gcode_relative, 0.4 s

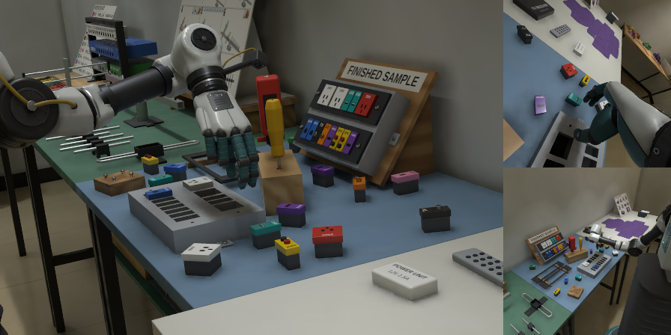R 410 -477 107, -1 1 -100, -39 -92 0, 56, tips 16 11 125, 24 82 126, 7 82 126, -10 40 66, -21 39 59. Base. Camera -455 -1461 455, 65 72 -25, 72 -69 -10

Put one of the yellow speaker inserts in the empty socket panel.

G91 G1 X-39.1 Y-106.9 Z-8.3 A0.1 B0.0 C-1.0 S55.9
